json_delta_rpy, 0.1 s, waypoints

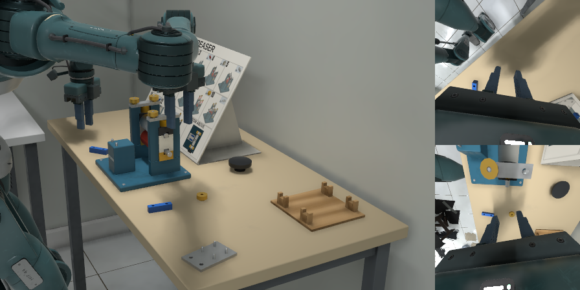R 369 -223 169, 0 0 -100, 96 27 0, 38. L 275 206 49, -1 0 -100, 77 64 -1, 30. Base. Camera -147 -1340 576, 45 82 -35, 88 -48 1

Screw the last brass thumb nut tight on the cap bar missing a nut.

{"right": {"position": {"x": 7.6, "y": -23.1, "z": -30.8}, "rotation": {"roll": -0.1, "pitch": -0.1, "yaw": 24.0}}, "left": {"position": {"x": 0.4, "y": 0.0, "z": 0.4}}, "base": {"forward": 0.0, "left": -0.1, "turn_left": 0.0}}
